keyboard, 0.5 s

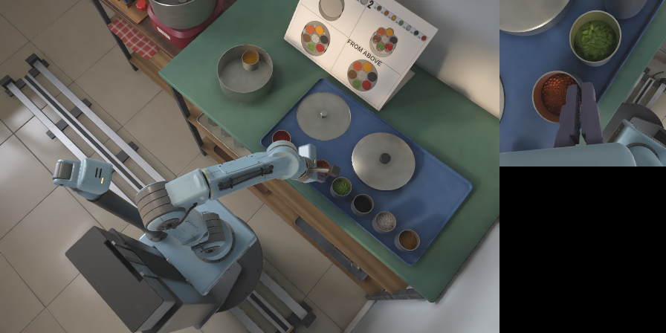R 142 1106 347, 60 80 -1, -1 0 -100, 3. Base. Camera 1166, -6 94 33, 100 6 0

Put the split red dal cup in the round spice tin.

> a33 r67 w51 k1 q8 x3
